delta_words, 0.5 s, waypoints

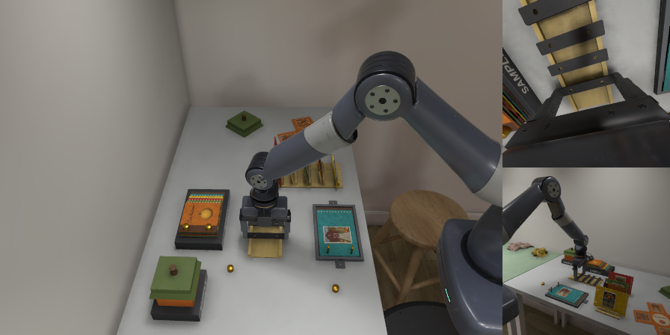R -1 844 693, 0 100 0, 100 0 -6, 98. Base. Camera 869, -3 66 75, 100 5 0

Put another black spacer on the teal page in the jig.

R right 4 up 7 near 1 tipaway 0 close 3 B500500500
